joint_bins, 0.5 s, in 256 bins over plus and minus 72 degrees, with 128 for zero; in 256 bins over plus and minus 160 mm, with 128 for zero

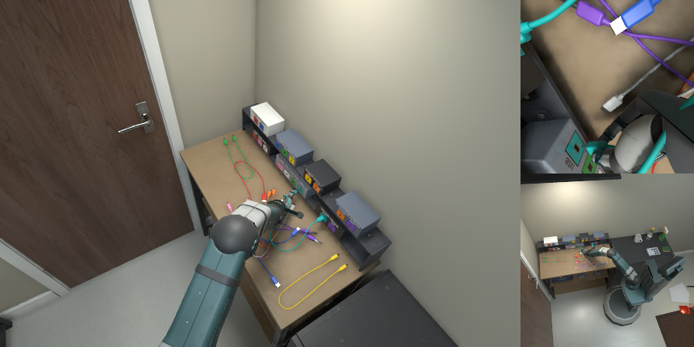R joints 53 59 84 -15 -171, 492 -616 56, 52 -86 -4, 9 10 -99, 0, tips 14 36 124, 16 57 126, 6 45 63. Torso joints 619. Base. Camera -15 -140 977, 55 -35 -76, -51 -86 3

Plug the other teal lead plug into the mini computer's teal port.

129 129 124 132 128 0 128 128 128 128 128 128 128 128 128 128 128 128 128
